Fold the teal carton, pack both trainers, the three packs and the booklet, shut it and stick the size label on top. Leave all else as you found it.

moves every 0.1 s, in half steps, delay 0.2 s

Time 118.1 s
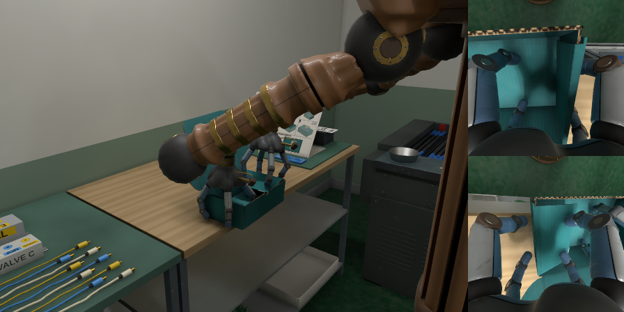C519 R526638590487598484402485485102t500438679i562501679m500560679r438500679e636553622 L492653549499600499510499401127t500569679i578500679m500422679r432500679e472567449

R508540511515500490500m499502501
R512538516510500494500 Lm503504502
R512528516506500497500
R508514507 Lm503505502
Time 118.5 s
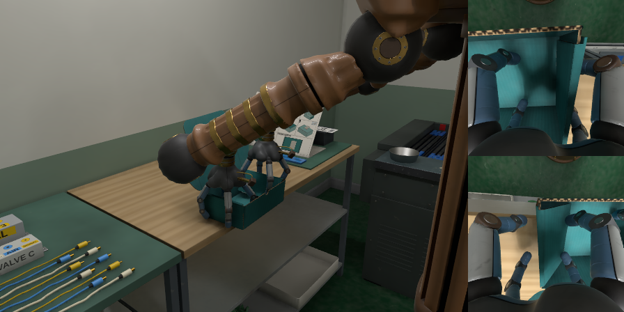C519 R527647592497600496401497484107t500437679i564500679m500563678r437500679e627552622 L492654549499600499510499401127t500569679i579500679m500422679r432500679e472567449

hold
Li499501502
Rt500502500r502500500 Lm502504501
Rt500505500i500499500r505500500
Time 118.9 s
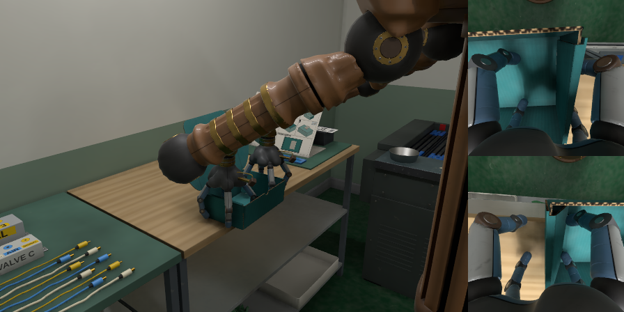C519 R529651595499600499401498484108t500437679i564500679m500564679r437500679e627554621 L492653549499600499510499401126t500569679i579500679m500423679r432500679e472567449

Rt500505500
Rt500505500r505500500 Lm502505500
Rt500505500r505500500
Rt500505500r505500500
Rt500505500r505500500
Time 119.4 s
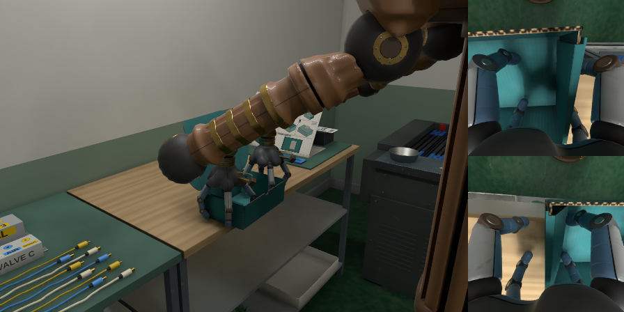C519 R529651595499600499401498484103t500442679i564500679m500564679r441500679e627554621 L492653549499600499510499401126t500569679i579500679m500423679r432500679e472567449

Rt500505500r505500500
Rt500505500r505500500
Rt500505500r505500500
Rt500505500r505500500 Li500500501
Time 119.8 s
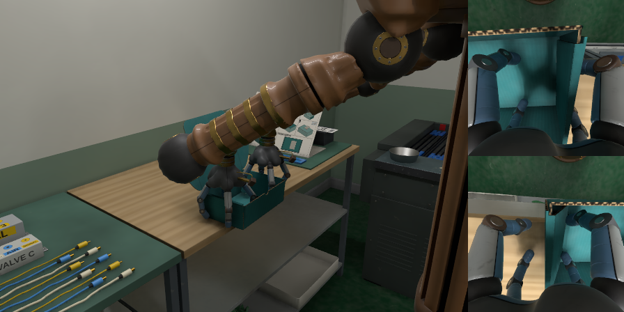C519 R529651595499600499401498484096t500448679i564500679m500564679r447500679e627554621 L492653549499600499510499401126t500569679i579500679m500423679r432500679e472567449

Rt500505500r505500500
Rt500505500r505500500
Rt500505500r505500500
Rt500505500r505500500
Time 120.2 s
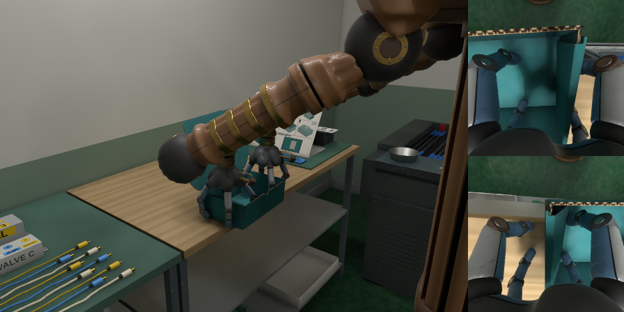C519 R529651595499600499401498484090t500455679i564500679m500564679r453500679e627554621 L492653549499600499510499401127t500569679i579500679m500423679r432500679e472567449

Rt500505500r505500500
Rt500505500r505500500
Rt500505500r505500500
Rt500505500r505500500
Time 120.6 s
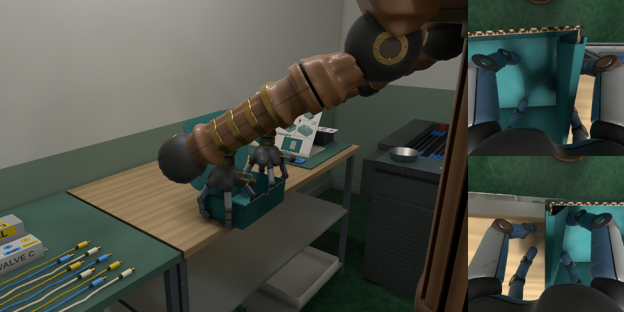C519 R529651595499600499401498484083t500461679i564500679m500564679r459500679e627554621 L492653549499600499510499400127t500569679i579500679m500422679r432500679e472567449

Rt500505500r505500500 Lm502506501
Rt500505500r505500500
Rt500505500r505500500
Rt500505500r505500500
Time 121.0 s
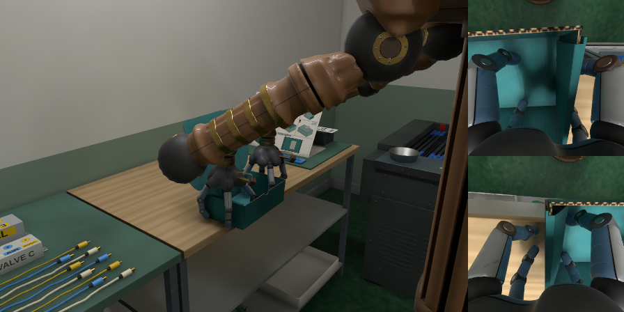C519 R529651595499600499401498484077t500467679i564500679m500564679r465500679e627554621 L492653549499600499510499400127t500569679i579500679m500422679r432500679e472567449

Rt500505500r505500500
Rt500505500r506500500
Rt500505500r506500500
Rt500505500r506500500
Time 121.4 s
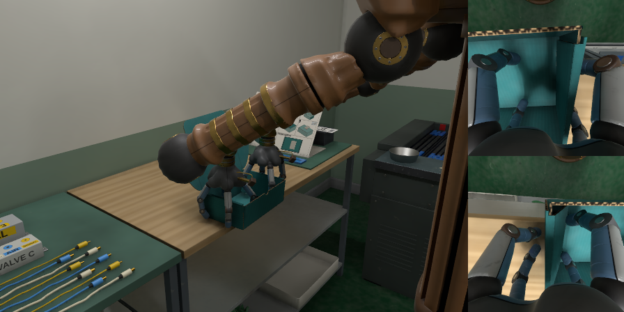C519 R529651595499600499401498484071t500474679i564500679m500564679r471500679e627554621 L492653549499600499510499400127t500569679i579500679m500423679r432500679e472567449

Rt500506500r506500500
Rt500506500r506500500
Rt500506500r506500500
Rt500506500r506500500
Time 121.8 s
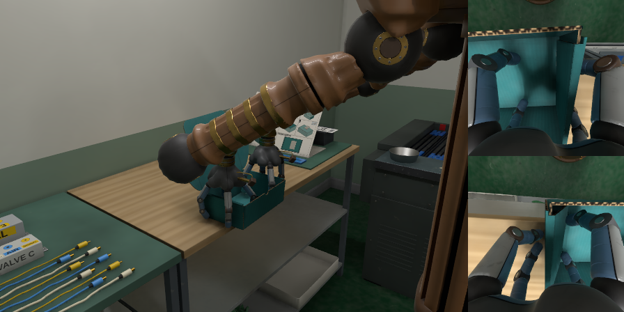C519 R529651595499600499401498484064t500480679i564500679m500564679r477500679e627554621 L492653549499600499510499400127t500569679i579500679m500423679r432500679e472567449

Rt500502499r507500499 Lm502507501
Rt500500499r507500499
Rr507500499
Rt500511495i485500498m500484497r514501492
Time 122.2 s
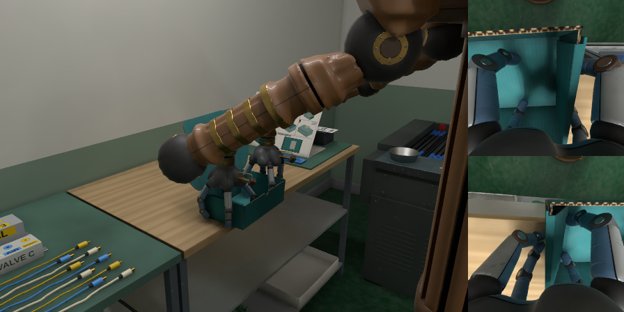C519 R529651595499600499401499484059t500486680i564500679m500564679r484500680e627554621 L492653549499600499510499400127t500569679i579500679m500423679r432500679e472567449

Rt500522487i467500492m500467491r529501479
Rt500530479i454500483m500454483r541501464
Ri467499487m499467487r538499467
Ri479496492m496479492r538498466
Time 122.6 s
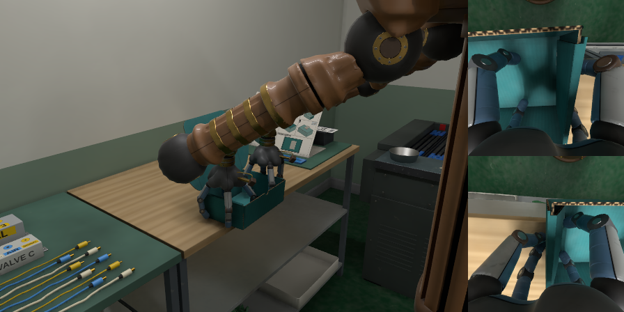C519 R529651595499600499401499484041t500490677i552500677m500551677r490501678e627554621 L492653549499600499510499400126t500569679i578500679m500423679r432500679e472567449

Rt500525484i488496496m496487496r540496468 Li501499502
Rt500526484r541495468 Lm503505501
hold
Rt500526482i490496496m496489495r542495466 Li501498501m504505501
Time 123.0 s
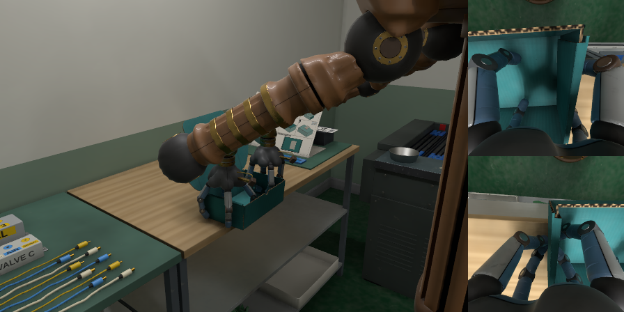C519 R530652596499600500401499484012t500496674i528502669m502528670r491505676e627554621 L492653549499600499510499400125t500569679i578501679m499424679r432500679e472567449

R493496492499498502500t500525480m496488494 Li502498501
Rr542494465
hold
Ri490495495 Lm504504501
Rt500525481m495488494
hold
R491498491
R493508492 Li502498502m504504501
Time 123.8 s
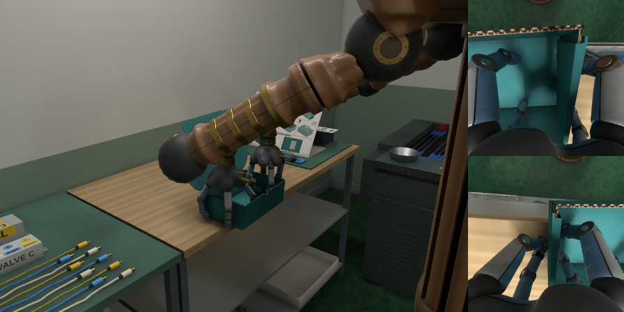C519 R530651596500600500401500484012t500497676i528502671m502528671r492506678e627553621 L492653549499600499510499400126t500569679i578500679m500423679r432500679e472567449

R493518492
R494528494i488498494m498487493
R496536495e490514493
R496536495
R495524493i490495495m495490495
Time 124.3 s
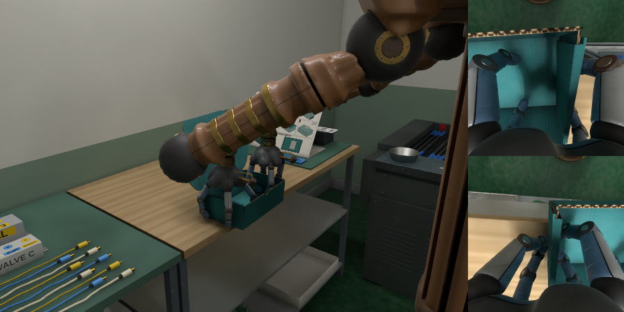C519 R530652596499600500401499484011t500497676i528503670m502528670r492506678e627554621 L492653549499600499510499401127t500569679i578499679m499422679r432500679e472567449

Ri491495496m494491496 Lm505505500
hold
hold
Li503499501
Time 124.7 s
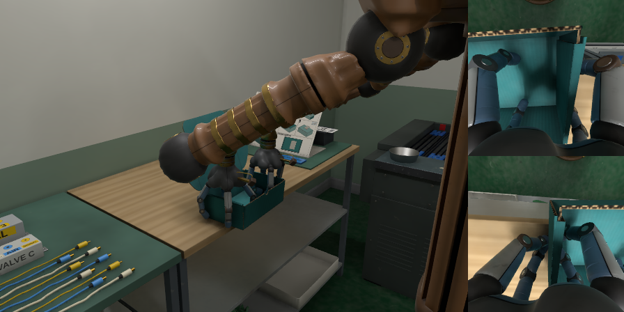C519 R530654596498600500401498484008t500497676i526505669m506525668r492506678e627554621 L492653549499600499510499401126t500569679i578500679m500423679r432500679e472567449

R496518491 L507518492491500509500
R496512491 L512500491491494509500m504504501
R496506491 L515478490493492508500t500498500i498500500m501507501r502500500e497488519
R496500491 L507452490494492506500i491501499m498506500e489476512
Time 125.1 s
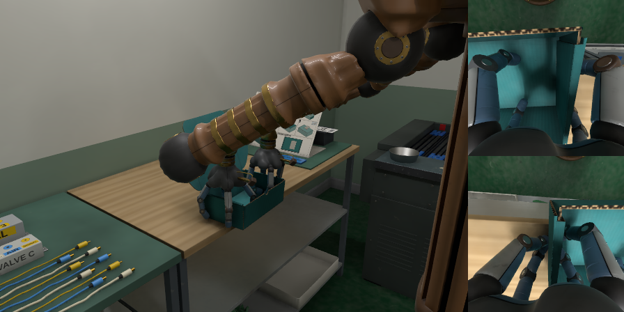C519 R529654596498600500401498484008t500497676i526505669m506525668r492506678e627554621 L492653548499600497511498401126t500569679i578499679m502423679r432500679e472567449

R499496490 L500430487t500495500i491501499m496507500r501500500e483468502
L495422484i489501500e481466497
Rm493489495 L492420482t500495500i488500500m499505500r499500500e481466494
L492420482t500495500m500505500e480464491
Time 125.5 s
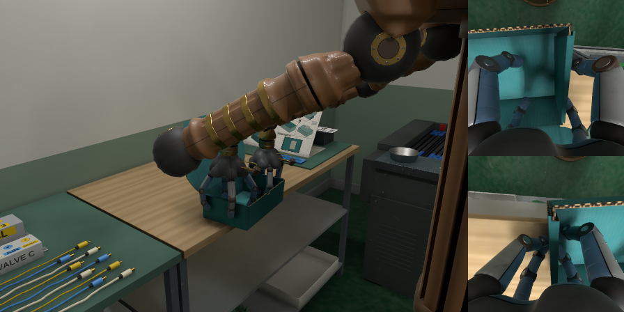C519 R529654595499600499401499484009t500498675i526505669m507526669r492508678e627554621 L493642546496600495516496401114t500565679i571500679m501432679r432500679e470564449

R503498506 L496430473502500501500t500495500i495500500m500508500
R513500534 L510458439507500504500t500495500i495500500m500505500
R522500560500502500500m492489495 L525486409513500505500t500495500i495500500m500505500
R526498569500504500500m491489495e527488508 L529496395517500507500t500495500i495500500m500506500e501520380
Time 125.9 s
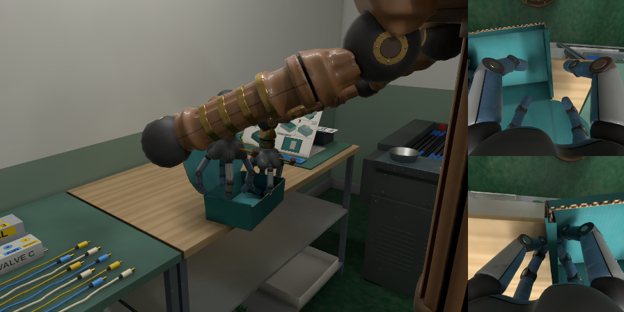C519 R529653597499600499401499483008t500498675i526505669m508527669r492508678e627554621 L492626541495600497516497401101t500559679i561500679m500438679r432500679e466556445

R526500569i492497496m490489495e526486507 L529496395517500507500t500495500i495500500m500509500e505512378
R526500569500502500500e524490506 L530496398517500507500t500495500i495500500m500506500e514510378
R525500571500504500500e522492505 L528498399517500507500t500495500i492500500m500506500e521506377
R525500571m489488495e520492504 L523498399515500506500t500495500i495500500m500506500
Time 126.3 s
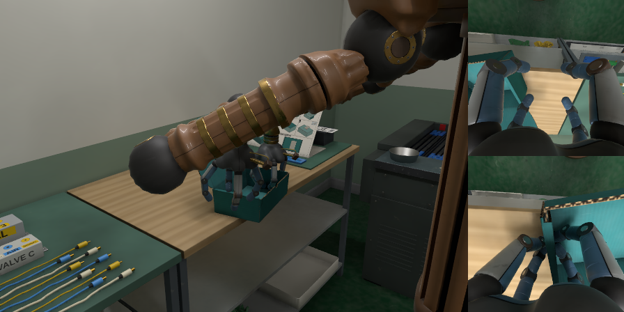C519 R535654612499600500401499485008t500499675i525504669m508527669r493509678e634551623 L498625519489599510516512402087t500553679i555500679m500446679r432500679e465560420

R526500569500502500500e519494503 L513498400513504505500t500499500i498500500m500502500r501500500
R528500570500502500500i492497496e517494502 L494500406510516503500t500491497i487500496m500514496r516500498
R526500569500504500500i492498496e512494502 L474502409506528501500t500502500i501500500m500499500r503500500
R525502571e508494502 L457504411504532500500r506500500
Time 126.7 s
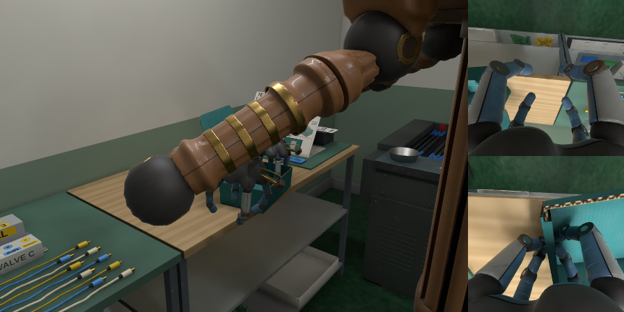C519 R540654628499600500401499487008t500499675i525504669m508527669r493509678e640549624 L501624498485596523512524404077t500548679i549500679m500451679r432500679e471559390

R526502569500502500500m488488494e506496501 L447504412504534500500t500509502i510500502m500490502r506500501
R528502570500502500500e504498500 L445504413504536500500m500494500r508500500
R527502572500502500500e502498501 L444504415504536500500t500505500i505500500m500494500r504500500
R527502572500504500500e497500501 L446502416505534498500t500504500i504500500m500495500r499500500
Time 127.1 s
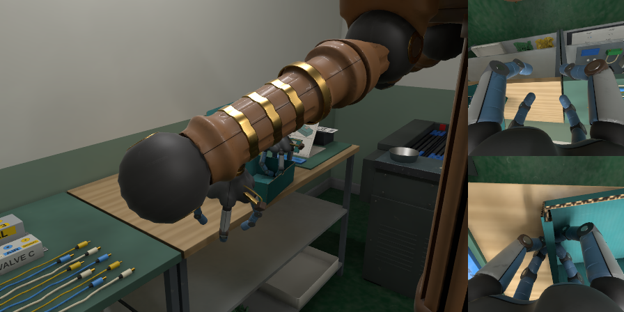C519 R546654644499600499401499489008t500499675i525505669m508527669r493509678e643547625 L492625479490595530487529405082t500551679i551500679m500450679r443500679e480542360

R523502563m487488494e496500500 L446504416504534497500
R514502533e496500500 L446502419504534500500t500504500i505500500m500495500r496500500
L447502421504532500500t500503500i503500500m500497500r498500500
R503502499 L451502426504530500500t500505500i506500500m500494500r495500500
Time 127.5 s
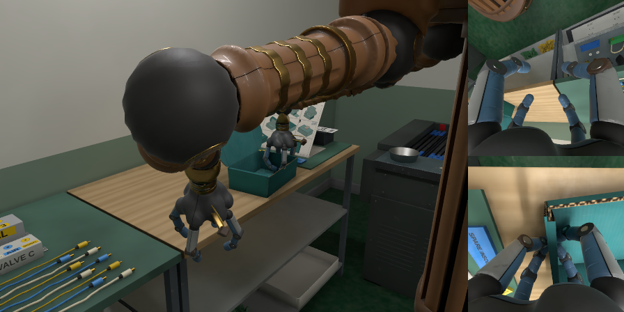C519 R551654658499600499400499491008t500499675i525505669m508527669r493509678e644547625 L480626460499594534463532413092t500556679i556500679m500444679r444500679e488517344

Rm487487494 L455502432504528500500i504500500m500496500e503432504
Rm486487494 L457502436504528500500t500504500i504500500m500496500r495500500e504454502
L459502437503528499500t500504500i504500500m500496500r495500500e522500480
L463502439503526499500e537536465
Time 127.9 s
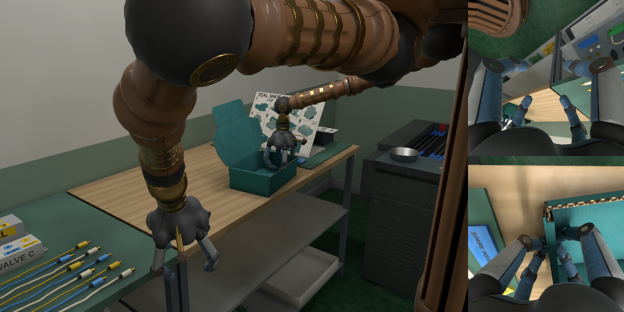C519 R551654658499600500400499490008t500499675i525505669m508527669r493509678e644546625 L470626445507592537444535425102t500561679i561500679m500439679r439500679e492498341

Ri493497497 L478500461502516501500e523528478
Rm486487493 L494498485502506501500e505508496
Le492498507
hold
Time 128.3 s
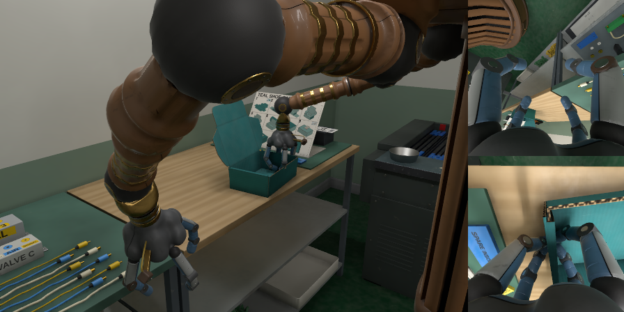C519 R551654658499600500400499490008t500499675i525505669m508527669r493509678e644547625 L463626434513592538434536435109t500564679i564500679m500436679r436500679e498500335

Rt500519486i494497498m491489495r534495474
Rt500507495i498499499m496496498r514497491
Rt500499500i501500500m500501500r499500500
Rt500499500
Rt500498499i502500500m499502500r499500499
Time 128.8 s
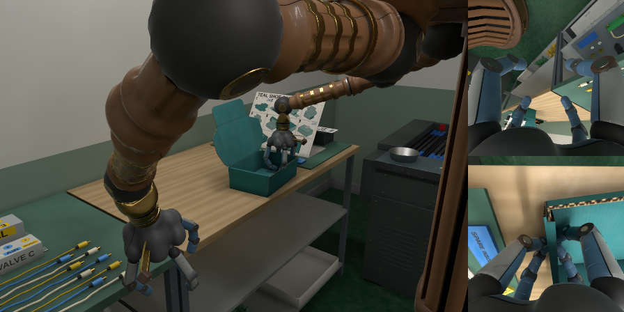C519 R551654658499600500400499490009t500499675i526506669m508527669r492509678e644546625 L463627434513591538434537435109t500564679i564500679m500436679r435500679e498500336

Rt500498499i502500500r499499499
Rt500494500i507499502m498507502r495499499
Rt500481502i519497506m496522507r482496500
Rt500477503i523496508m495532509r473492501
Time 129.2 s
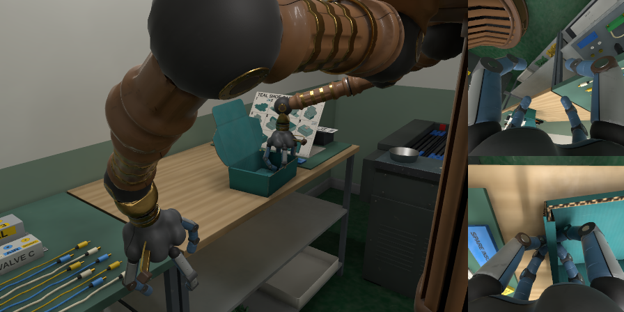C519 R551654658499600499400499491014t500496675i528506669m509529669r489509678e644546625 L463627434513592538434537435109t500564679i564500679m500436679r435500679e498500336

Rt500478503i518496507m494522507r480493502
Rt500487502m496511504
Rt500493501i507498503m495506503r498498501
Ri508498502m496505502
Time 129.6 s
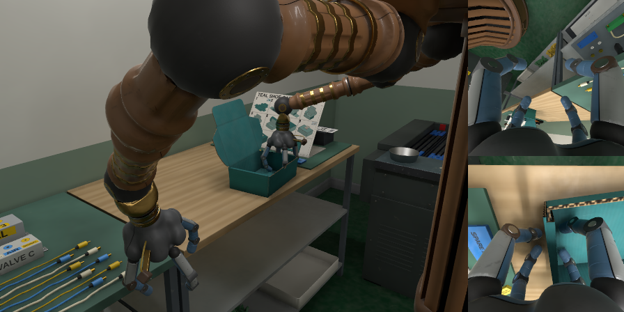C519 R551654658499600499400499491061t500472678i548502677m504553677r467502678e644546625 L463627434513592538433537435109t500564679i564500679m500436679r435500679e498500336

Ri508498502m495505502
Ri508498502m496505501
Ri507498502
Ri507499502
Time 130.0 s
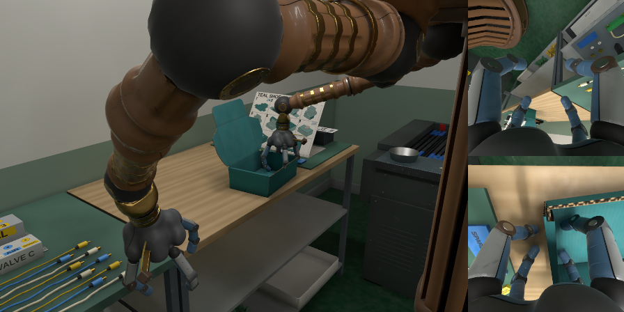C519 R551653658498600499400498490071t500466679i552500678m501556679r465500679e644546625 L463627434513592538433537435109t500564679i564500679m500436679r435500679e498500336

hold
Ri507499502m499503501
Ri508499501
hold
Rm500502501
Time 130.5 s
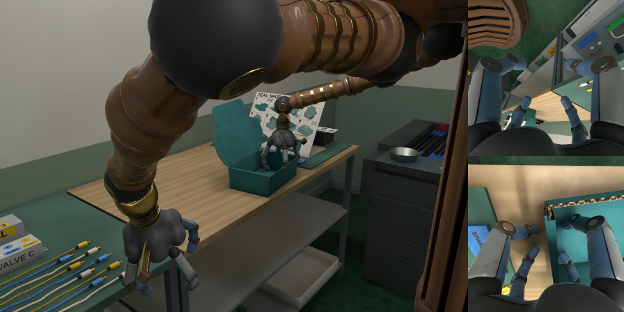C519 R551653658499600499400498490073t500466679i553500679m499558679r465500679e644546625 L463627434513592538434537435109t500564679i564500679m500436679r435500679e498500336

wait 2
Rm500501500
Ri504500501m501501500
Ri503500501
hold
Ri502500502
Rm502500501
hold
Ri502500501m502499500
Ri501501501
hold
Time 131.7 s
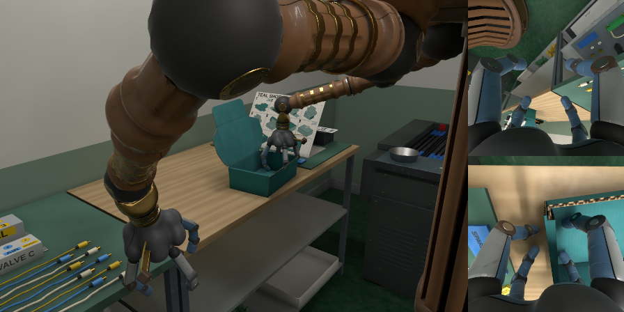C519 R551653658499600499400499491072t500466679i556499679m500558679r465500679e644546625 L463627434513592538434537435109t500564679i564500679m500436679r435500679e498500336

hold
Rm501499500
Ri501501500
Ri500501500
hold
Ri500502500
hold
hold
Ri499502501
hold
hold
Ri499502501
Ri498502500m500498499
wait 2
Rm500500501
R500502500t500491500i507502501m500508501r492500500
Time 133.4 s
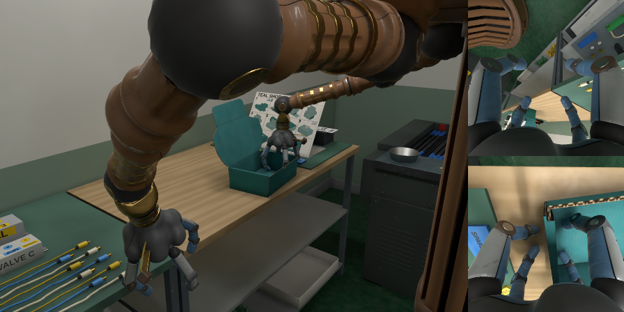C519 R551653658499600498400499490070t500466679i555500679m500556678r465500679e644546625 L463627434513592538434537435109t500564679i564500679m500436679r435500679e498500336

R496486498502494501500i509502500m500509501
R492468493502486501500i511502500m499512500r492500500
R490454493502484501500t500492500i511499500m500511500r490500500
R492448493502484501500t500492500m500508500r491500500
R500430496505490507500t500488500i510499500m500510500r488500500e524464511
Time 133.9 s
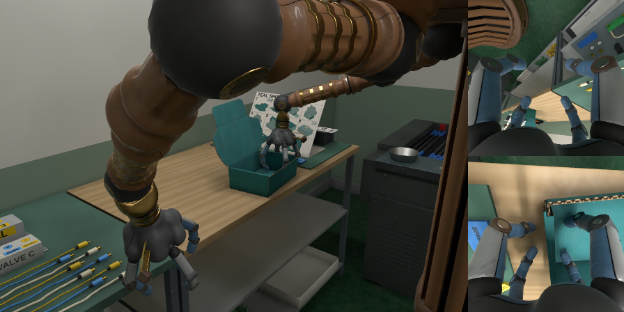C519 R550650657499600499401499485087t500457679i562502679m500564679r458500679e644545625 L463627434513592538434537435109t500564679i564500679m500436679r435500679e498500336

R512414495508496514500t500492500e557458508
R533428493509508516500t500490500i510499500m500510500r489500500e578474499
R551456486505518516500i506499500m500506500e588492489
R560482482502526517500i502500500m500502500e594510478
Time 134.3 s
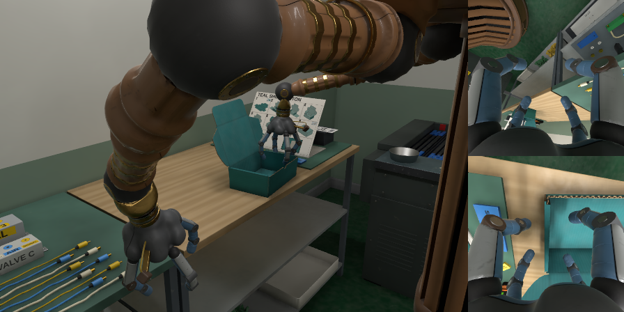C519 R550635656494600503403495477110t500445679i573501679m500575679r446500679e652537627 L463627434513591538434537435109t500564679i564500679m500436679r435500679e498500336

R563496480502532517500i498500500m500498500e594522469
R567502477500534516500i497500500m500496500e593526462
R564502478500532516500i496500500m500496500e588526459
R543502484501520510500i495500500m500495500
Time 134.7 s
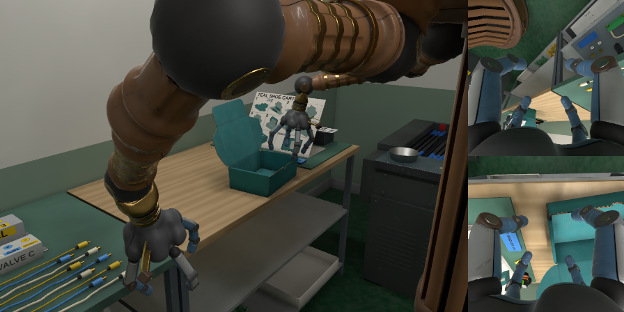C519 R561629653482598510402483495121t500439679i578500679m500580679r439500679e673537623 L463626434513591538434537435109t500564679i564500679m500436679r435500679e498500336

Ri495500500m500495500
Ri495500500m500495500 L500500500
Ri495500500m500495500
Ri495500500m500495500
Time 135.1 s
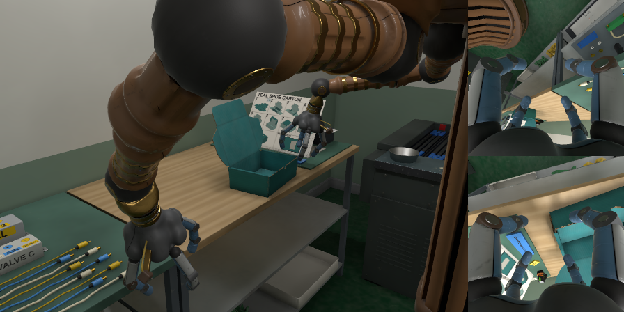C519 R570629650476596514404475510116t500439679i573500679m500574679r438500679e686541617 L463626434513592538434537435109t500564679i564500679m500436679r435500679e498500336

Ri495500500m500495500
R505496498i495500500m500495500
R507498499i495500500m500495500
Rm500495500
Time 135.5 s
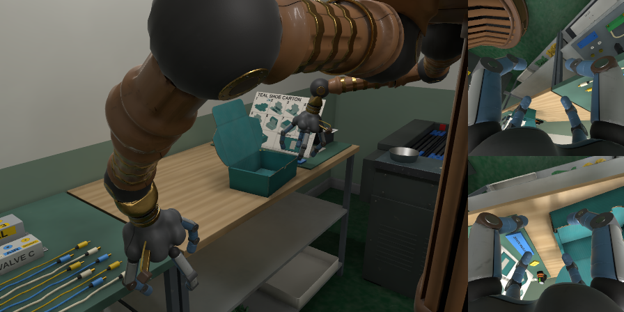C519 R570630650477596513404476510110t500439679i567500679m500569679r438500679e686541617 L463627434513592538433537435109t500564679i564500679m500436679r435500679e498500336

R504500500m500496500
hold
hold
R486512508
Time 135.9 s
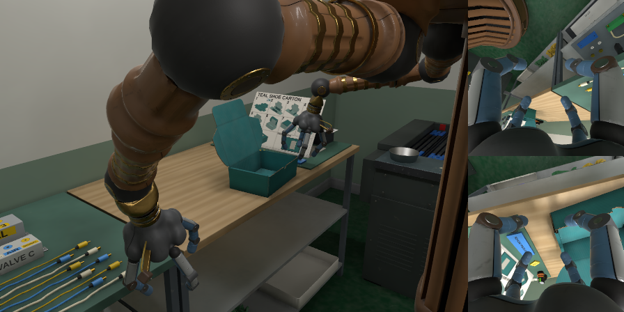C519 R571630650477596513404476510105t500439679i563500679m500563679r438500679e686541617 L463627434513592538433537435109t500564679i564500679m500436679r435500679e498500336

R473524520
R474528518
R483528511500502500500
R493526505
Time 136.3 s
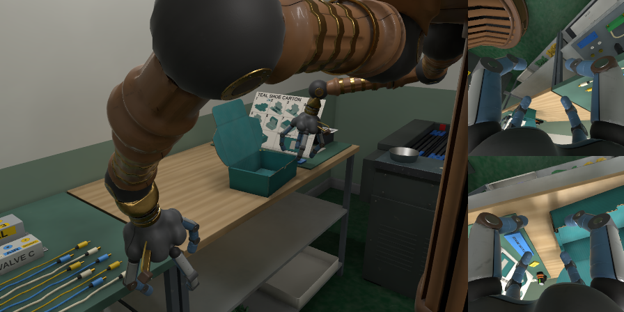C519 R568632652477596513404476510104t500439679i563500679m500562679r438500679e682543618 L463627434513592538434537435109t500564679i564500679m500436679r435500679e498500336

R502526501
R502526501i498503500
R502524501i498503499m499501502
Rm499501503
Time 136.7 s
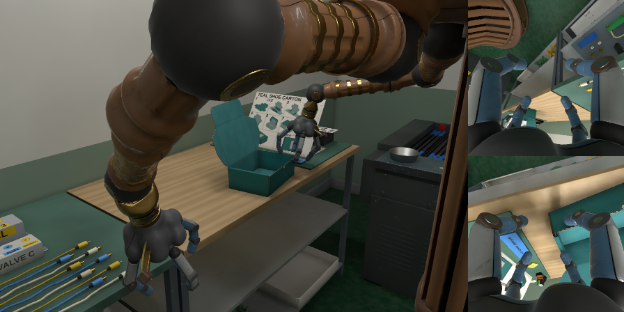C519 R565636654475596514404473510103t500439679i563498679m501561677r438500679e681546617 L463627434513591538433537435109t500564679i564500679m500436679r435500679e497500336

Ri498503499
Ri498504500
Rm499501504
R502516501
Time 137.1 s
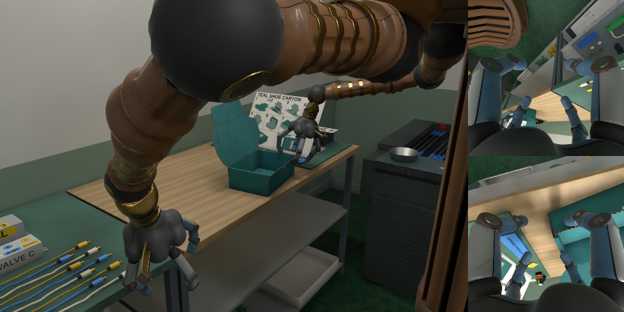C519 R565636654473595514405472510103t500439679i562498678m500561677r438500679e682547616 L463627434513591538433537435109t500564679i564500679m500436679r435500679e497500336

R503496504499498490500i498505500m499502504
R506474510499496490500t500499500r499500500e482464520
R504462530495492488500i499503500m500501502
R507462549494490485500t500498500i502498500m500500499r498500500
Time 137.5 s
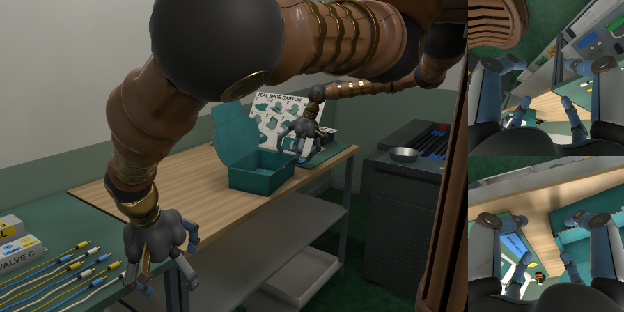C519 R566635654474595514404472509105t500439679i562501679m500563680r438500679e682546617 L463627434513591538434537435109t500564679i564500679m500436679r435500679e497500336

R507476570493488483500m501500498
R504488589493486483500t500498500i503497500r498500500
R501500594492486482500
R499508590493486483500m500501499
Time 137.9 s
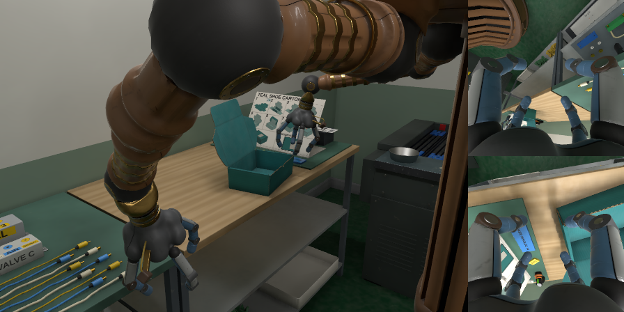C519 R566629665482598508402482502106t500437679i562501679m500563680r437500679e674537623 L463627434513592538434537435109t500564679i564500679m500436679r435500679e498500336

R497516585495488484500t500499500r499500500e398490520
R497520576497490485500m500501500
R498512546499494490500
R501504514
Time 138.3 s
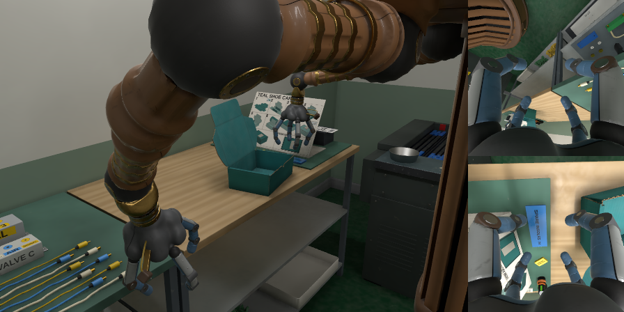C519 R566631685494600500400494492108t500436679i564500679m500564679r436500679e654534628 L463627435513592538433536435109t500564679i564500679m500436679r435500679e498500336

hold
hold
hold
hold
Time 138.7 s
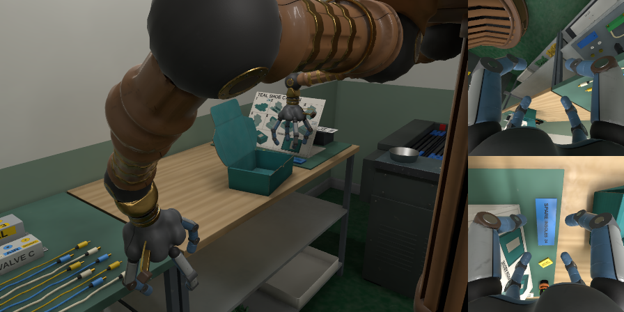C519 R566633691499600499401499490110t500435679i564500679m500565679r436500679e646534628 L463627434513592538433537435109t500564679i564500679m500436679r435500679e498500336

R500502500
R497502501
hold
R501500498
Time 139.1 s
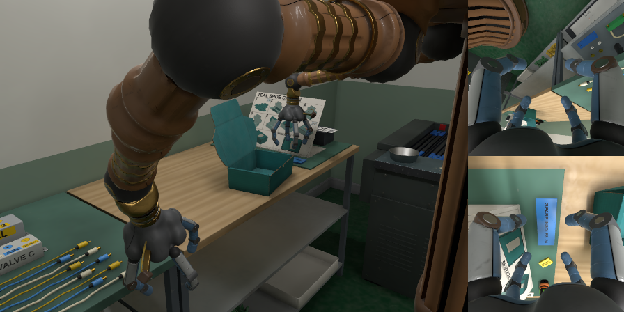C519 R566633691499600499401499490110t500435679i564500679m500565679r436500679e646534628 L463627434513592538434537435109t500564679i564500679m500436679r435500679e498500336

hold
hold
R502530496
R502560496501500498500
